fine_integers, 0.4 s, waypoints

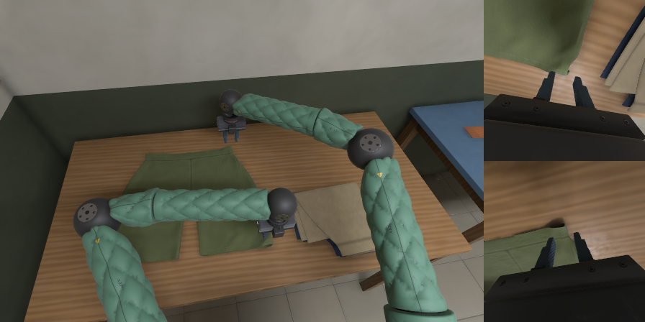R 957 50 75, 0 0 -100, -1 -100 0, 36. L 513 -20 79, 0 0 -100, -1 -100 0, 36. Base. Camera 205 163 913, 59 -13 -79, -17 -98 3
95702,5034,7465,-31372,90,60,3587,51339,-2028,7939,-31407,105,-6,3607,0,0,0

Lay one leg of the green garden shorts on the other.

94935,5590,1527,-30867,5,-70,3586,52047,-2691,1712,-30984,-3,-4,3607,-2,2,-2
